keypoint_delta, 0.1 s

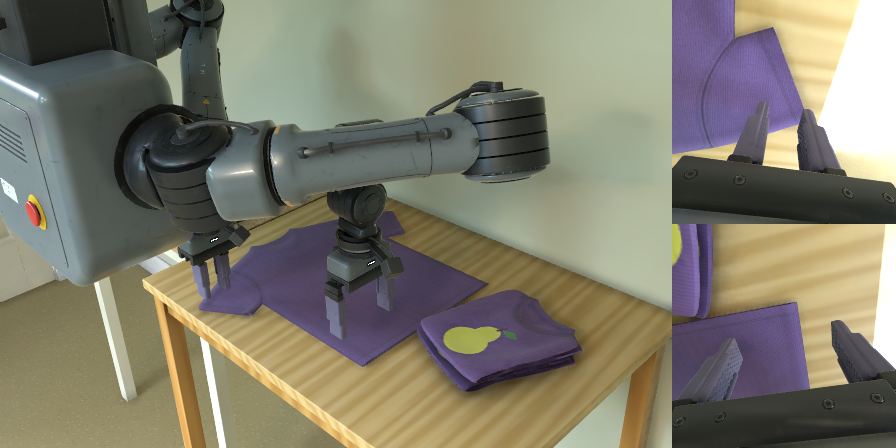R 4 692 973, 0 100 0, -74 0 -68, 94. L -264 733 1142, 0 100 0, -74 0 -68, 32. Base. Camera 777, -3 47 88, 100 5 0

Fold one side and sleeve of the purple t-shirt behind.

R500513500471500473529500527 L500505501 B500500500
